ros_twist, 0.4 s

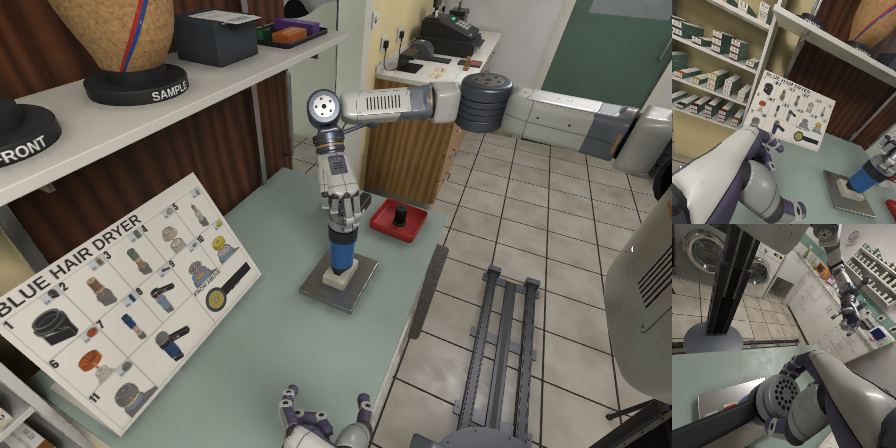R 601 -95 210, 0 -1 -100, -69 72 0, 58, tips 15 10 124, 24 83 126, 6 84 125, -10 40 59, -21 40 54. L 449 278 232, 30 -81 -50, -94 -35 0, 52, tips 15 -1 124, 15 -92 125, 6 -43 75, -10 -40 66, -22 -39 59. Base. Camera 364 458 688, 32 -70 -64, -90 -44 3

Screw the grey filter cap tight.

right_twist: {linear: {x: 0.001, y: 0.001, z: 0.001}, angular: {x: 0.00, y: -0.01, z: -1.97}}
right_gripper: {position: 0.044}
right_thumb: {thumb_x: -0.001, thumb_y: -0.027, thumb_z: 0.007}
right_index: {index_x: 0.001, index_y: 0.015, index_z: 0.002}
right_middle: {middle_x: 0.000, middle_y: 0.012, middle_z: 0.003}
right_ring: {ring_x: -0.002, ring_y: 0.004, ring_z: -0.005}
right_little: {little_x: -0.002, little_y: 0.004, little_z: -0.005}
left_twist: {linear: {x: 0.000, y: 0.000, z: 0.000}, angular: {x: 0.00, y: 0.00, z: 0.00}}
left_gripper: {position: 0.052}
left_thumb: {thumb_x: 0.000, thumb_y: 0.000, thumb_z: 0.000}
left_index: {index_x: 0.000, index_y: 0.000, index_z: 0.000}
left_middle: {middle_x: 0.000, middle_y: 0.000, middle_z: 0.000}
left_ring: {ring_x: 0.000, ring_y: 0.000, ring_z: 0.000}
left_little: {little_x: 0.000, little_y: 0.000, little_z: 0.000}
cmd_vel: {linear: {x: 0.000, y: 0.000}, angular: {z: 0.000}}
